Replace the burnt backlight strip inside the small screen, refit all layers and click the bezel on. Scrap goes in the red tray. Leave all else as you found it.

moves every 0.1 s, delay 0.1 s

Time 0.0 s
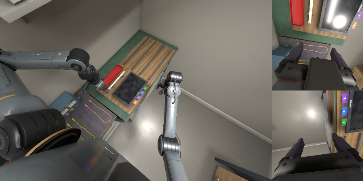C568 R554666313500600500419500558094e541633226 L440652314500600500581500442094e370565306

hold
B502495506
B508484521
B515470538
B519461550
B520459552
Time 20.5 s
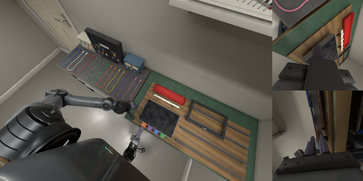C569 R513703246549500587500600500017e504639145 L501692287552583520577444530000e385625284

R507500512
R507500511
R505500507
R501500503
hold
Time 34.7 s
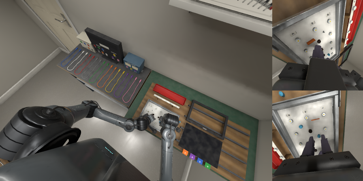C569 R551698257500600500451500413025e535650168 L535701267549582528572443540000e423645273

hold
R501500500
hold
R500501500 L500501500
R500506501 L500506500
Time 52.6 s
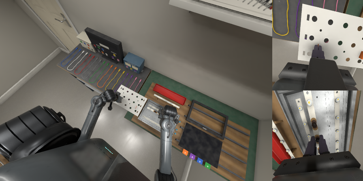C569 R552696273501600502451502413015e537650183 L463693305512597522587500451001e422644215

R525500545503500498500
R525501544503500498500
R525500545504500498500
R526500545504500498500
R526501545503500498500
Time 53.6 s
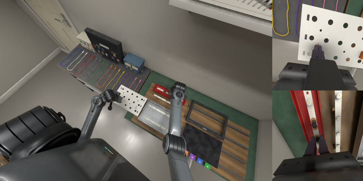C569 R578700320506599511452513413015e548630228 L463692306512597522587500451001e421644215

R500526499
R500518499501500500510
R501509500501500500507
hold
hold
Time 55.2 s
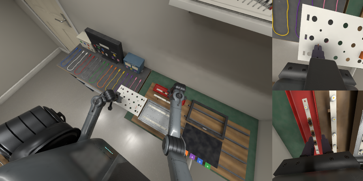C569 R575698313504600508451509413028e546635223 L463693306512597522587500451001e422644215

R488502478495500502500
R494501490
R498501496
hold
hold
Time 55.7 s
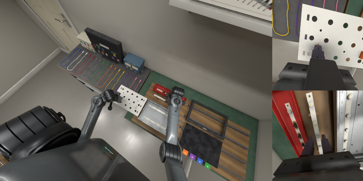C569 R569698303500600501451501413028e544639216 L463693305512597522587500451001e422644215

R500506501
R500513501499500501500
R500515500
R500512500
R500507500
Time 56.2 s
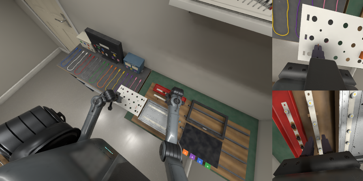C569 R569703303500600500451499413028e544639217 L463693306512597522587500451001e421644215

hold
R500500500
R500500500500500500472
hold
hold
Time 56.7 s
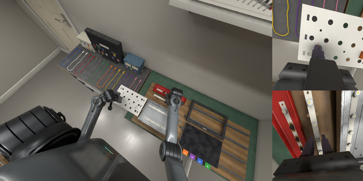C569 R569705303500600500451499413028e544639217 L463693305512597522587500451001e422644215

hold
hold
hold
hold
hold
R499489499
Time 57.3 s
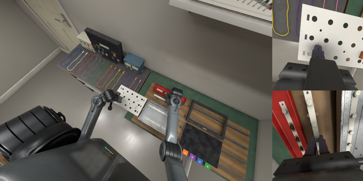C569 R569705303500600500451499413015e544639217 L463693305512597522587500451001e422644215

R498478497
R491479483
R482485468
R475493457
R473498453
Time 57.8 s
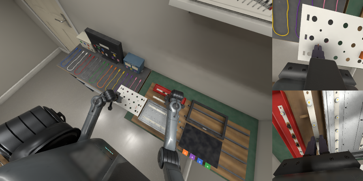C569 R565696296500600500451500413015e542643208 L463693306512597522587500451001e422644215

R473500453
R474502454e493510452
R477509459
R481516467
R489521482
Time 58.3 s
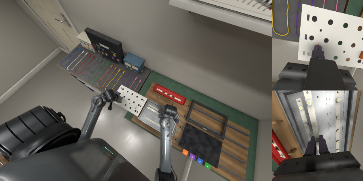C569 R550698269500600500451500413015e537650182 L463693305512597522587500451001e422644215

R497522495
R500514500
hold
hold
hold
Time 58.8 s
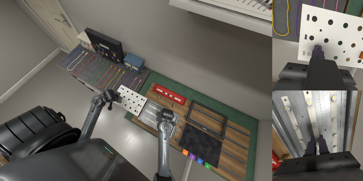C569 R549705266499600500451499413015e535650177 L463693305512597522587500451001e422644215

R501503501
R501505500
R500506500
R499506500
hold
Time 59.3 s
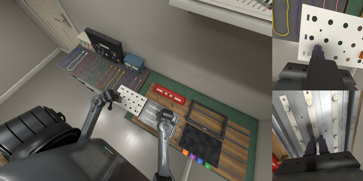C569 R549707266499600500451499413015e534650177 L463693305512597522587500451001e422644215

hold
hold
R500500500501500500510
hold
hold
hold
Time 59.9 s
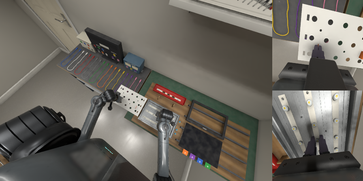C569 R549708266500600500451500413015e534650177 L463693305512597522587500451001e422644215

hold
hold
R500495500
R500484500
R507476499 L506500497
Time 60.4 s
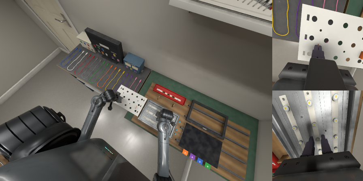C569 R549707266499600500451500413025e534650177 L463693305512597522587500451001e422644215

R519473496 L515500492
R533479494 L526499486
R544490492 L537499480
R549498491 L544500476
R551500491 L546501473
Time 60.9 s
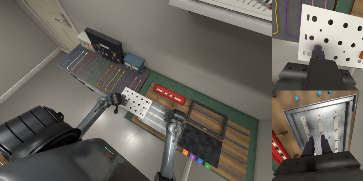C569 R565696263499600500451500413025e536650178 L476692298511597522587501451001e407644225

R552500491 L547500472
R552500491 L548500473
R546506491 L549500473
R537518493 L549499473
R524525495 L548499472
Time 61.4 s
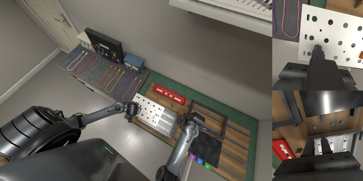C569 R591698259499600500451500413025e539650184 L502693284511597522587501451001e408647250

R510525498500500499500 L547500473
R501518500 L544501474
R499508500 L540503477
L530510483
L515519492
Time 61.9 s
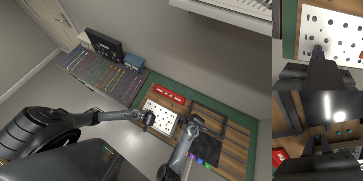C569 R596707258500600500451500413025e541649186 L526694270512597522587501451001e429649260

L504522498
L499518500
L500514499
L500513500
L500510501
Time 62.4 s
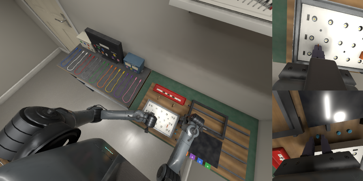C569 R596707258500600500451500413025e541649186 L529703269512597522587500451001e433648265

hold
hold
R501506499
R501512499
R501513500
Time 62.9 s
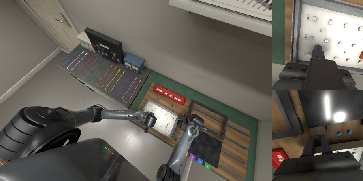C569 R596708258500600500451500413025e541649186 L528706269512597521587500451001e433648266

R501510501
R500506500
hold
hold
R500500500500500500475 L500501500501500500519
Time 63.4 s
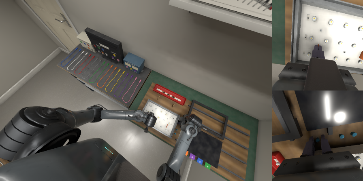C569 R596713258500600500451500413025e541649186 L528706269512597521587500451001e433648266

hold
hold
hold
hold
hold
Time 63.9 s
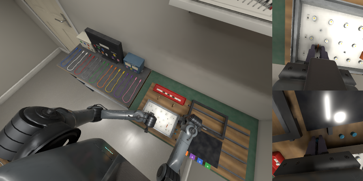C569 R596713258500600500451500413011e541649186 L528706269512597522587501451020e433648266

L500499500
hold
L500500500
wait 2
R500490500 L500489500
R500479500 L499477502500500500480
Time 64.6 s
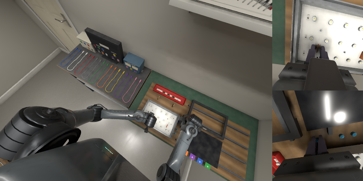C569 R596713258500600500451500413011e541649186 L528706269512597522587501451020e433648266

R498468501 L492471509
R492463503 L483470518e486504480
R477472510 L473479529500500500500
R463485516e499501496 L466490537
R455494519 L462495540
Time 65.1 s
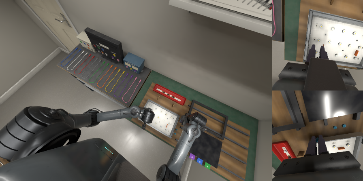C569 R591697260500600501451501413011e540650185 L522692276512597522587500451010e427649258

R454499518 L464496539
R454500518 L466496537
R454500519 L469496535
R454500520 L475496528
R455500519 L482497520
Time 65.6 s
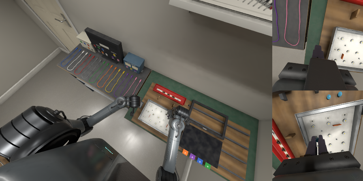C569 R566696270500600500451500413011e539650184 L502690297512597522587500451000e418649245

R455500519 L491499510
R455501519 L498500503
R459506517
R466511514
R479516508
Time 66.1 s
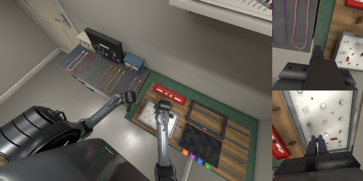C569 R543696279500600500451500413011e536649190 L497689302512597522587500451000e418649241

R492518503
R499512500
hold
R500500500
hold
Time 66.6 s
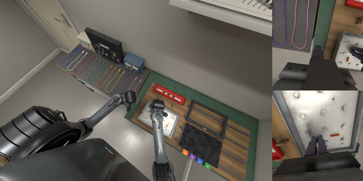C569 R536704282500600500451500413011e534649191 L497689302512597522587500451000e418649242

hold
R500502500
R500504500
R500506500
R500507499
R500507500
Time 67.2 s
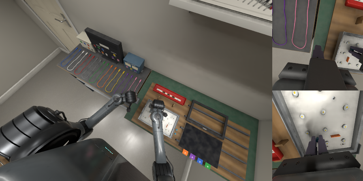C569 R536705282500600500451500413011e534649191 L497689302512597522587500451000e418649242

R500506500
R500505500
R500506500
R500505500
R500502500
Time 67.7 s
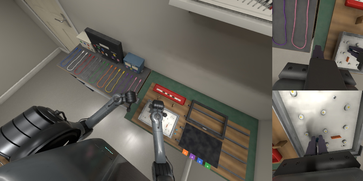C569 R536707282500600500451500413011e533649191 L497689302512597522587500451000e418649242

R500500500
R500498500
hold
R500497501
hold
hold
R500497501500500500514
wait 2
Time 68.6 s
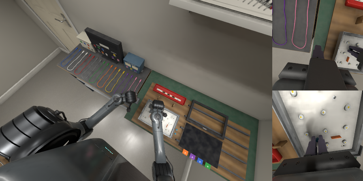C569 R536707282500600500451500413011e534649191 L497689302512597522587500451000e418649241

hold
R500500499
hold
R500496499
R501486500
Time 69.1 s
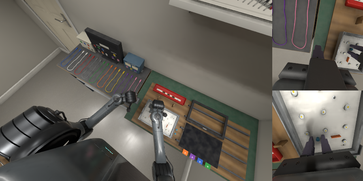C569 R536706282500600500451500413025e534649191 L497689302512597522587500451000e418649242

R506479495
R514477485
R522483475
R530492469
R533499465e504502471
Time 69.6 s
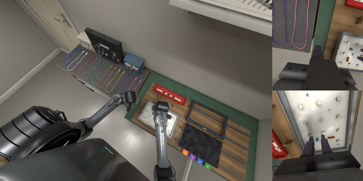C569 R542696276500600501451500413025e536650186 L497689302512597522587500451000e418649241

R534501464
R534500464
R533500465
R534500465
R534500464
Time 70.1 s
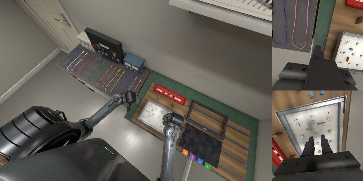C569 R560696256500600500451500413025e535650170 L497689302512597522587500451000e418649241

R534501464
R534501465
R530507469
R522519476
R513526485
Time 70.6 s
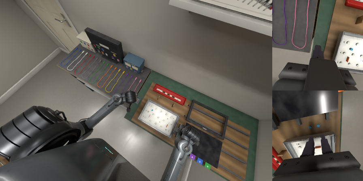C569 R579697238500600501451500413025e528649163 L497689302512597522587500451000e418649242

R505525494
R502516500
R500507501
hold
hold
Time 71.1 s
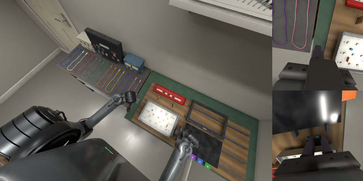C569 R582707234500600500451500413025e525649164 L497689302512597522587500451000e418649242

hold
R501505500
R501511500
R501513500
R500511501
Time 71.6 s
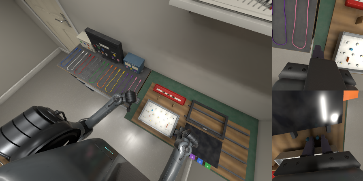C569 R582709234500600500451500413025e525649164 L497689302512597522587500451000e418649242

R500506500
hold
hold
R500500500500500500475
hold
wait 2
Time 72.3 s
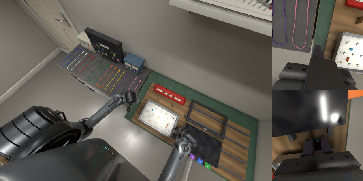C569 R583713234500600500451500413025e525649165 L497689302512597522587500451000e418649242

hold
hold
hold
hold
R500491500
R500480500
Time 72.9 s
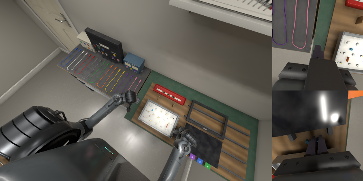C569 R583712234500600500451500413011e525649165 L497689302512597522587500451000e418649242

R499470501
R495465504e510500494
R483471513e513500494
R471482522
R464492526
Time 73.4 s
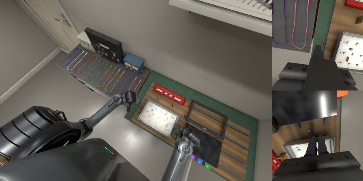C569 R577697238500600500451500413011e528649162 L497689302512597522587500451000e418649242

R462498528
R462501528
R463502528
R466506525
R472512520
